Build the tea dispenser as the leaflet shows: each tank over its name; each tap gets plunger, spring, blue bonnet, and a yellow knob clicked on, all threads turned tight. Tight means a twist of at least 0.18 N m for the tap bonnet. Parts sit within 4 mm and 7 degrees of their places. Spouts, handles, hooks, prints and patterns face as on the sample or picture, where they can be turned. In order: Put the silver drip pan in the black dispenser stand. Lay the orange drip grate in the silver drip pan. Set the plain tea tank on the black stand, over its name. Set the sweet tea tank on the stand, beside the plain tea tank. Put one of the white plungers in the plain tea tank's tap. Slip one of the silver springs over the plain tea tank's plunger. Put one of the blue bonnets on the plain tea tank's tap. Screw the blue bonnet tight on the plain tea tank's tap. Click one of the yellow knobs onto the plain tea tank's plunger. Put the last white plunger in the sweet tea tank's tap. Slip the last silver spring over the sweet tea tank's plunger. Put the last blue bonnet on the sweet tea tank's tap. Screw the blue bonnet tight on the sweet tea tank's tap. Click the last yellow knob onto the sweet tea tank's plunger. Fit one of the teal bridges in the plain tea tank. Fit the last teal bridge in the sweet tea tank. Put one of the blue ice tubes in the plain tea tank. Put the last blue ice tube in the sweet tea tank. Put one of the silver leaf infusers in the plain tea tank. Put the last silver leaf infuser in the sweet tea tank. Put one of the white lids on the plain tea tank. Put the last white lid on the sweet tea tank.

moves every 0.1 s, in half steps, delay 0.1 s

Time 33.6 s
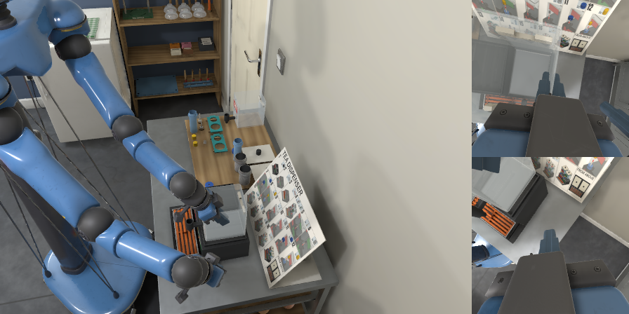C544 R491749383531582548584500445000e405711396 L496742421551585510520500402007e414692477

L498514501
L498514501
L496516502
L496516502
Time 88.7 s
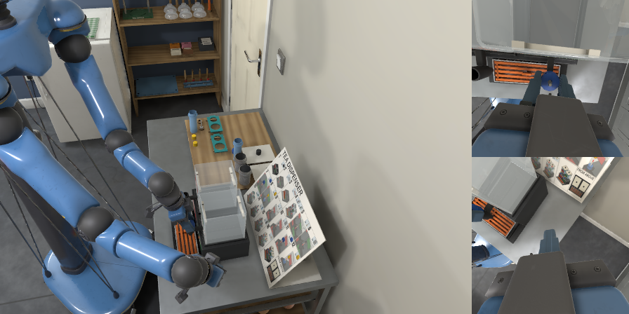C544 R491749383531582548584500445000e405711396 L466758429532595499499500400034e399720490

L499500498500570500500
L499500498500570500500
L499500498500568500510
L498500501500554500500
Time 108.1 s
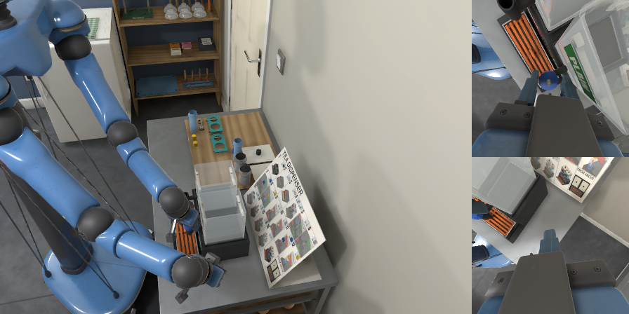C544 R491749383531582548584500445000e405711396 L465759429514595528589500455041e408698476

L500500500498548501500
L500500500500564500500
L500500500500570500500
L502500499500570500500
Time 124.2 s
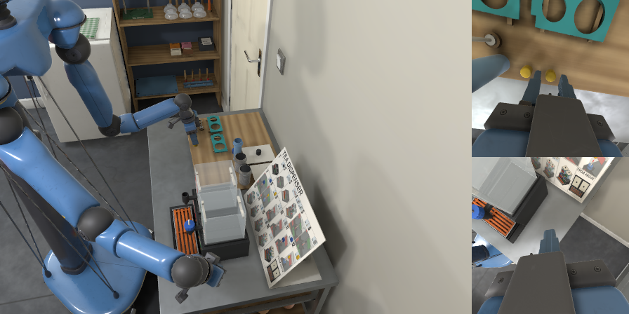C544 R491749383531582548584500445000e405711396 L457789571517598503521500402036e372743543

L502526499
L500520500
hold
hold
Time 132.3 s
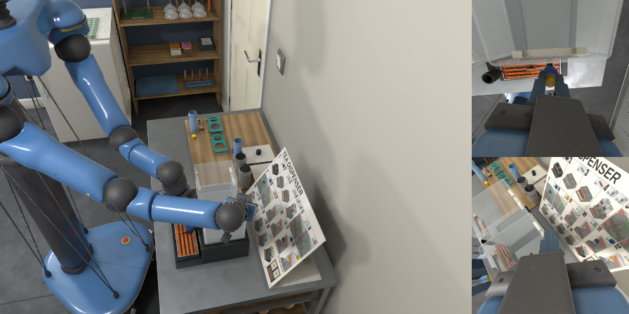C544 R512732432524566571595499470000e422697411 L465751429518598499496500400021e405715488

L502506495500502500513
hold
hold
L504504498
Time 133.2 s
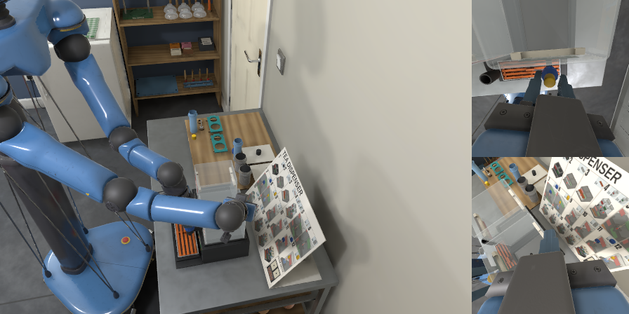C544 R512732432523566571595499470000e422697411 L465752429518598499495499400034e405714488

R500484500e499468503 L504468500e502464499
R500462500e499458503 L503456501e502454499
R498446501e500456500 L498448501e502454499
R496448502e500458500 L496450500e501456497
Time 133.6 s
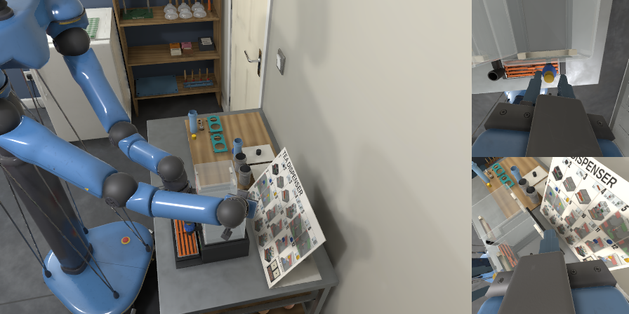C544 R512725432523567571595500470000e422689412 L466743428518598499495500400034e405705488

R496456502e500460500 L498458501e500458500
R497466499e500460500 L500468500e500460500
R502480499e500466500 L500480500e498468501
L500494500
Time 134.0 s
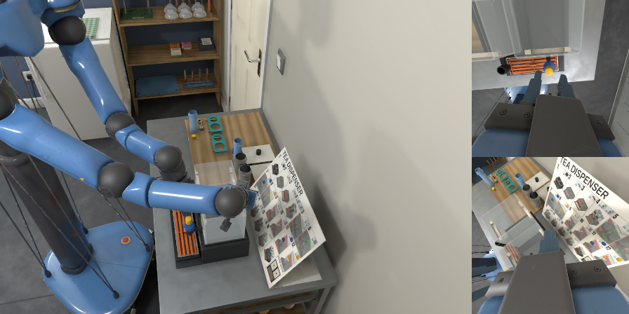C544 R512717432523567571595500470000e422681412 L465735429518598499495500400034e405697488

R500500500
hold
hold
hold
R499472498498502501500 L491496527
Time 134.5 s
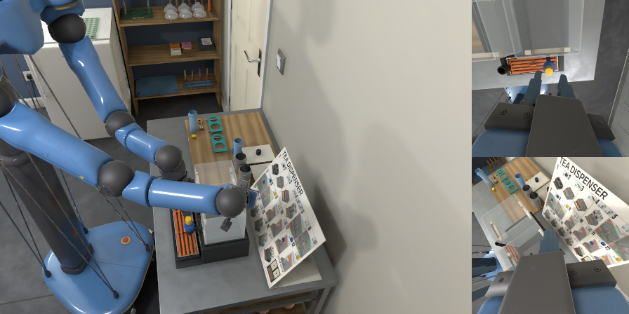C544 R512717432523567571595500470000e422681412 L465735429518598499495500400034e405697488

R499450494496504502500 L481494555500502500490
R492450479495508503500 L475502580500510500500
R482464460493510504500 L476512595500518500500
R470494437491510505500 L476526599498526501500
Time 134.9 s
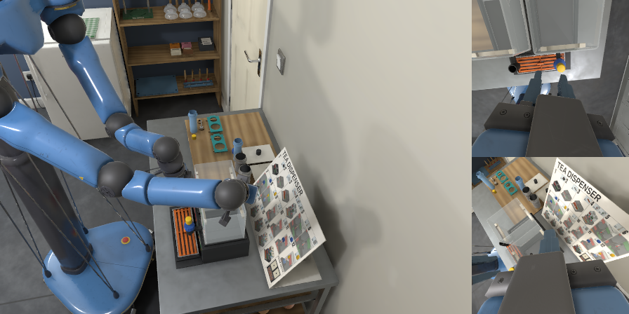C544 R511708428525570567594500465000e420682410 L462735442518598497490499401033e399708500

R464526420491512505500 L479534596498530501500
R467556422495508503500 L481540595499532498500
R470576432498504501500 L481540595499532498500
R470582437496504502500 L481540595500532500500
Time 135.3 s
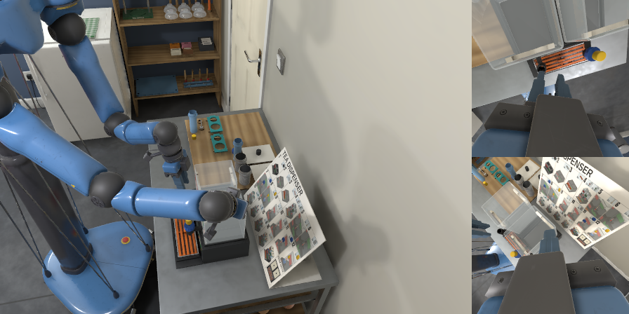C544 R504716412527573562591501459000e414688404 L457743463517598491467498406024e389719517

R470578437493508504500 L482538597500532500500
R470576437491510505500 L482538597497532499500
R471576434491512505500 L480538598497532499500
R470574432489512505500 L484538596499532498500
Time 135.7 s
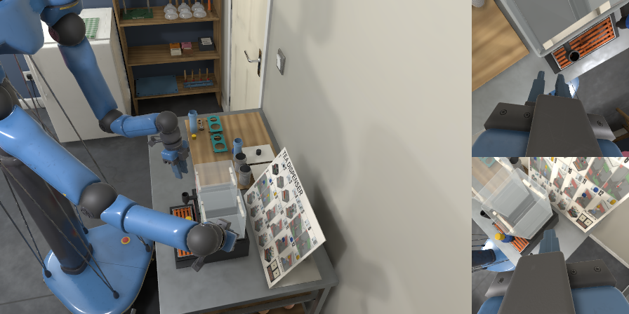C544 R497734398529577557588501453000e408693400 L453751485515598485445496417024e378725531

R473570433489512505500 L488536596499532498500
R477558446491510505500 L493534596499534498500
R483540462494508501500 L496532598499534498500
R493520481496504500500 L502530600500534500500
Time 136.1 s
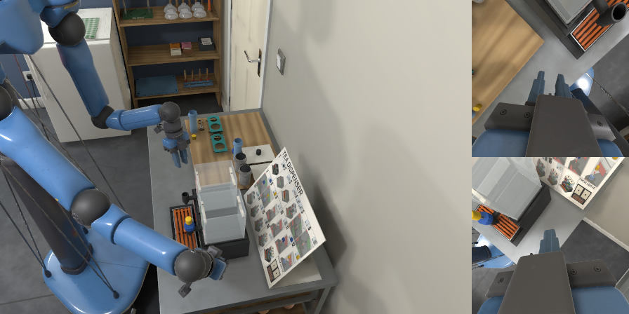C544 R492748385531581549584501446000e405695397 L450759506512597481425496434024e369726538

L507528602500536500500
L513526601497536499500
L518524601497536499500
L524522600499536498500
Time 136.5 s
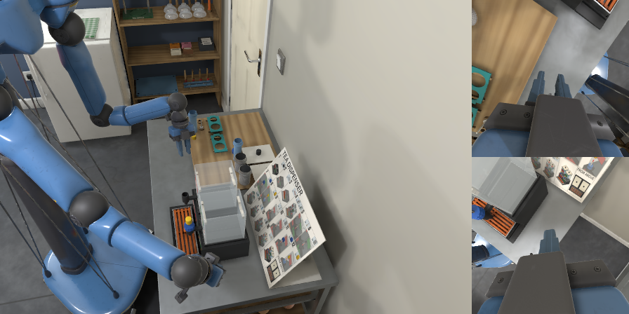C544 R491749384531582548584500445000e405695397 L452765529506597476410495456024e372726540

L527518598499536498500
L532516598499536498500
L536514598499536498500
L541510598499536498500
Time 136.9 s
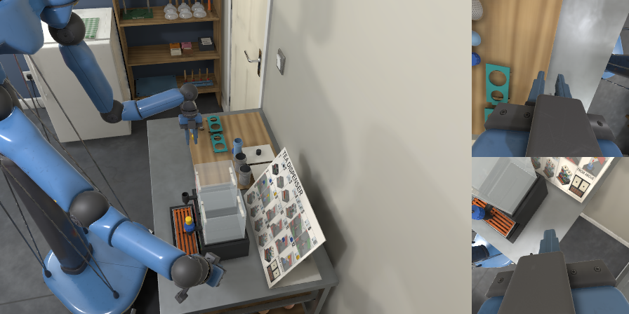C544 R491749383531582548584500445000e405695397 L458770551500596473402495483024e384724547

L543508597499534498500
L544508595499534498500
L544510595499536498500
L541508594499536498500
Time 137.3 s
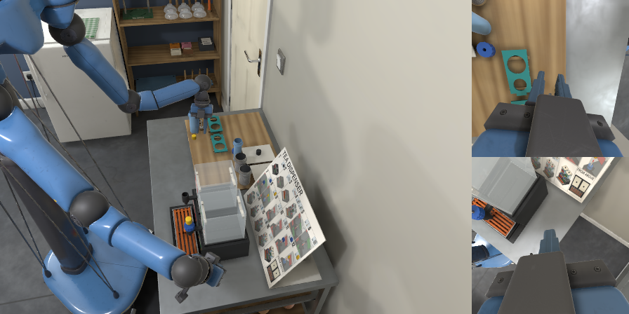C544 R491749384531582548584500445000e405695397 L468772572494596471401496510024e401715558

L535508590499536498500
L517508581499536498500
L495508570499536498500
L473510557498536496500
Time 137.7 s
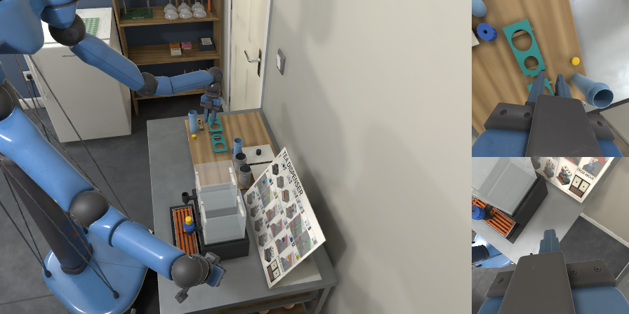C544 R491749384531582548584500445000e405695397 L473774591486595472407497537024e413704570

L456510547498534496500
L449508533499530498500
L455506521502524499500
L473504509502514499500
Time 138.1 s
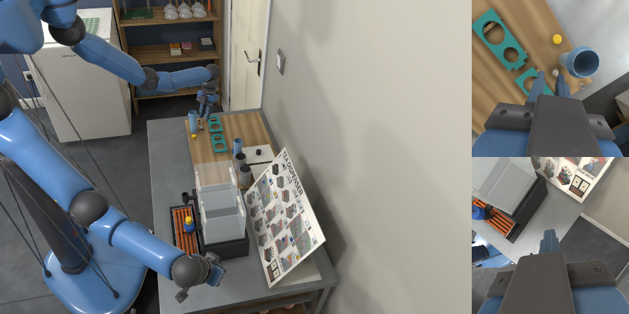C544 R491749384531582548584500445000e405695397 L464776601482595475419500558024e409706572

L490502503500504500500
hold
hold
hold
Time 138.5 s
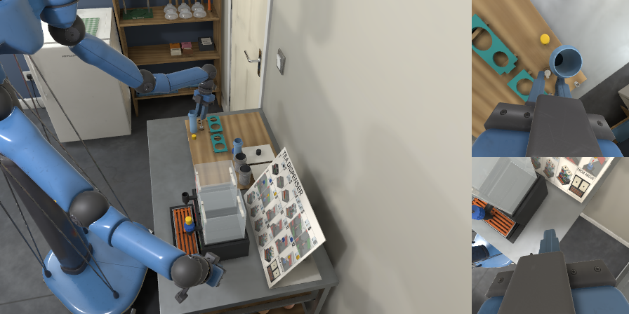C544 R491749384531582548584500445000e405695397 L462777601481595476421500561024e408707571

hold
L497498499
L496496500
hold
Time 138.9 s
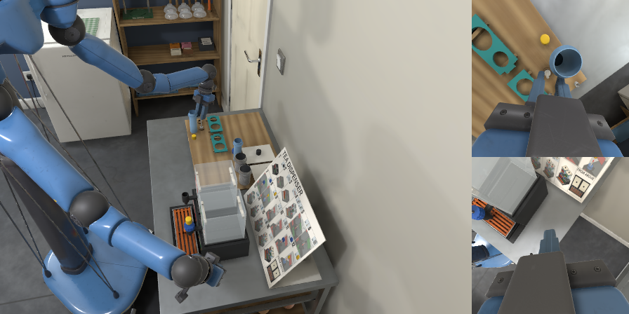C544 R491749384531582548584500445000e405695397 L461776601481595476421500561024e407707571

hold
L506508499
L510518497500502500500
L507524496
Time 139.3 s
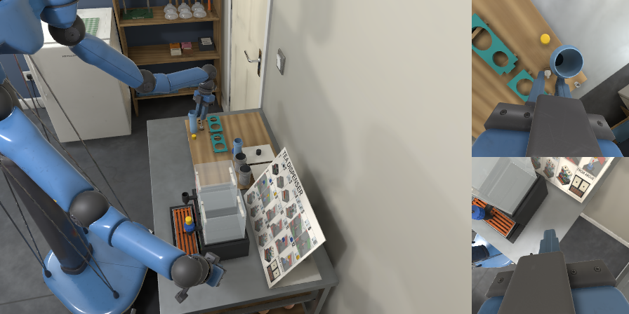C544 R491749384531582548584500445000e405695397 L462778601481595476421500562024e409706572

L504528500
L500530500
L498526501
hold
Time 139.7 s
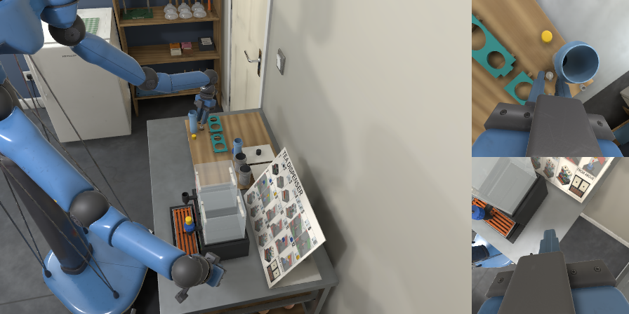C544 R491749384531582548584500445000e405695397 L463785601481595476421500562024e411704573

L500502500
hold
hold
L500500500500500500482
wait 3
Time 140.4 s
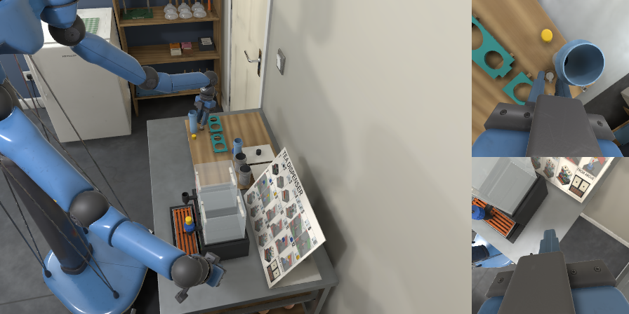C544 R491749384531582548584500445000e405695397 L463785601481595476421500562024e411704573

hold
hold
L500496500500498500500
L504480498500486500500
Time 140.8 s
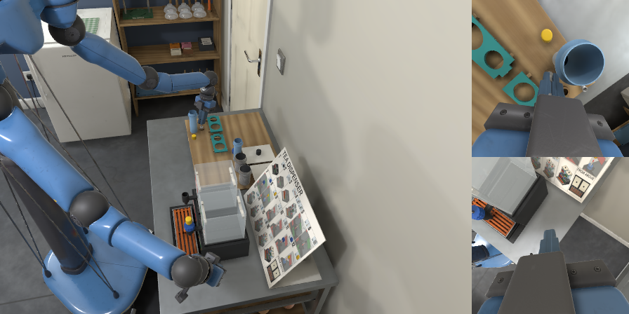C544 R491749384531582548584500445000e405695397 L463785601481595476421500562005e411704573

L506462495500472500500
L508456489499466498500
L507460483498464501500
L508466471498464501500
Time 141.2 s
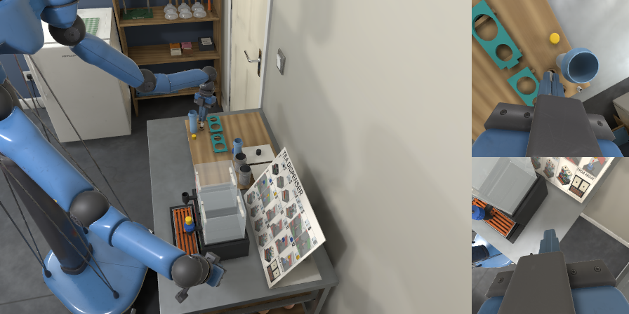C544 R491749384531582548584500445000e405695397 L464778599487595472410500544005e407708571

L511472461500464500500
L512478449500466500500
L513482442500466500500
L511486438500464500500
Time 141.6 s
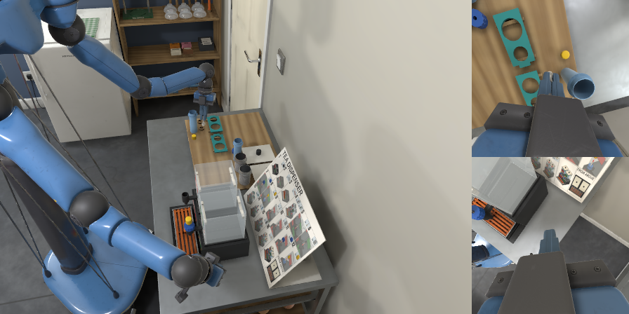C544 R491749384531582548584500445000e405695397 L467772590494595470402500518005e402713564

L510486436498464501500
L510486436498464501500
L511488438500464500500
L510488436500464500500
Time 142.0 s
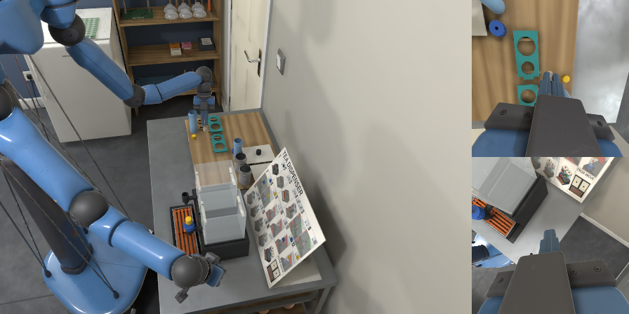C544 R491749384531582548584500445000e405695397 L469769576503595470401500490005e396718557

L508484436500464500500
L505482435499464498500
L503482431497464499500
L500482430498464501500
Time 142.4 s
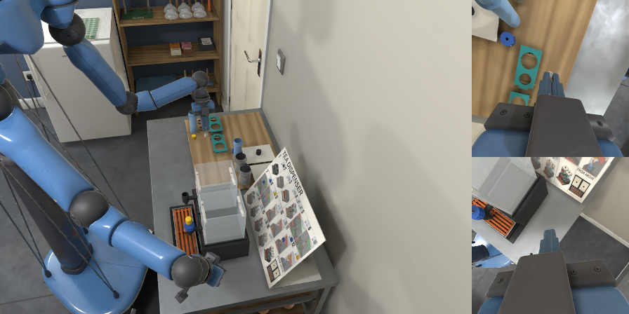C544 R491749384531582548584500445000e405695397 L471765561512595472407500463005e389722550

L498480429500464500500
L493478425500464500500
L491476421498464501500
L486472420498464501500
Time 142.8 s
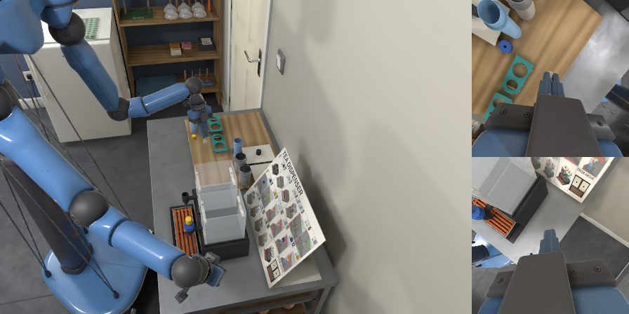C544 R491749384531582548584500445000e405695397 L470761545519595476421500439005e382724543

L480470416500464500500
L475470412500464500500
L473468408498464501500
L473468406498464501500
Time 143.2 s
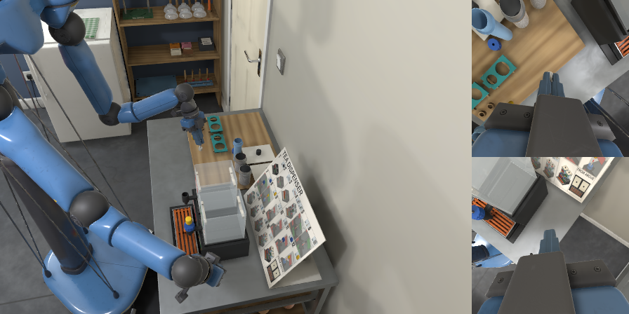C544 R491749384531582548584500445000e405695397 L466754525525595483441500419005e376726538

L474472405498464501500
L479476405498464501500
L482480408498464501500
L484484407498464501500
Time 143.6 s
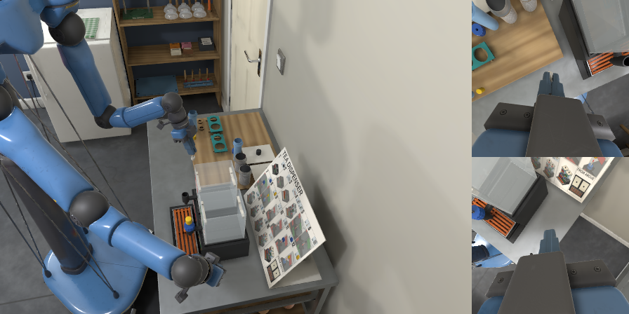C544 R491749384531582548584500445000e405695397 L461748504528595490466500406005e376725534

L488486405499464498500
L490490406499464498500
L493492407498464501500
L496496408498464501500
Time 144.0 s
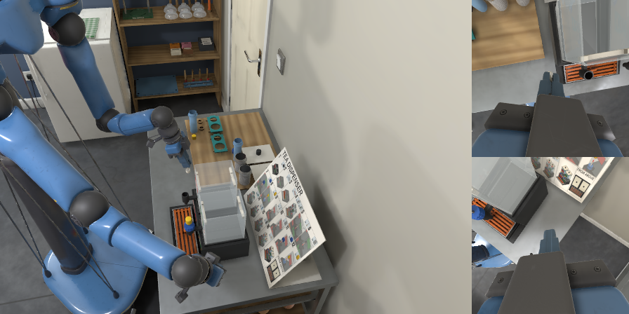C544 R491749384531582548584500445000e405695397 L458745484531595498493500400005e381723524

L499498409500464500500
L499500427500472500500
L499500449497480499500
L498500474497488499500
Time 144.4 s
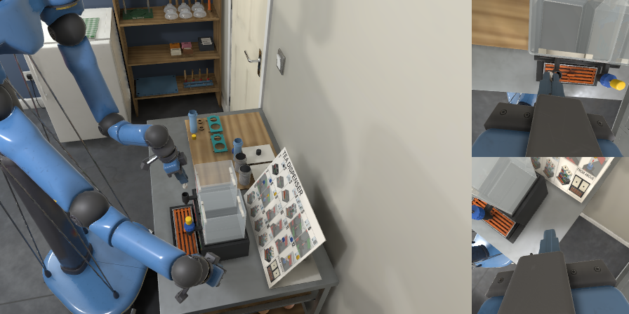C544 R491749383531582548584500445000e405695397 L458745466530595505517500401005e387719514

L499498494
hold
hold
L500500500
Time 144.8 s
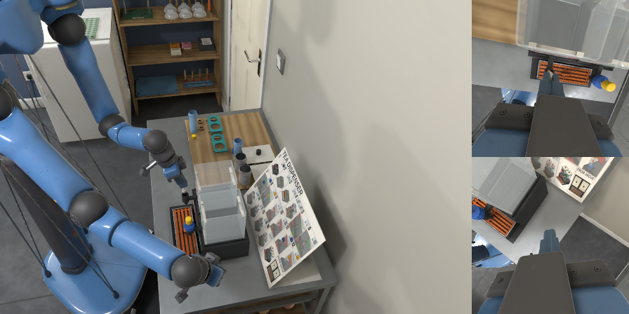C544 R491749384531582548584500445000e405695397 L457745464530595506520499402005e387719513

hold
hold
L500500500
hold
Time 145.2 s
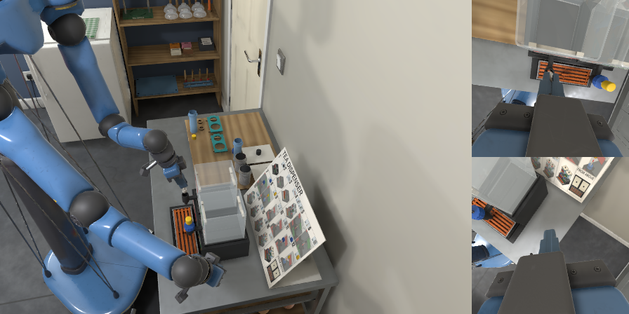C544 R491749383531582548584500445000e405695397 L458745463530595506520499402005e387719513

L500500500
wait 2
L500510500
L500522500
L500526500497502499500
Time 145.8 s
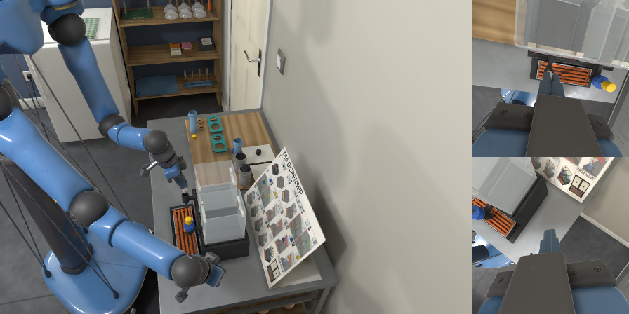C544 R491749383531582548584500445000e405695397 L458747463530595506520499402005e387719513

L500524500
L500524500500500500500
L498524501
L498522501
